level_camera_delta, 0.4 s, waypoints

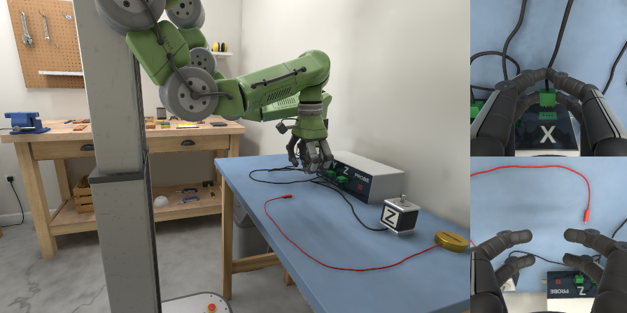R 200 215 612, 7 100 4, -30 -1 95, 37, tips 18 -27 131, 18 26 131, -18 26 131, -18 -26 131. L 295 298 871, 0 100 0, -29 0 96, 0, tips 19 1 145, 18 -7 147, -18 -17 145, -18 15 145. Base. Camera 350, 1 29 96, 100 -2 0

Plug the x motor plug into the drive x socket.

R500500500500500500501t500500500i500500500m500500500r500500500 L503500501500501500500t500458460i500556437m500557447r500445448 B500500500
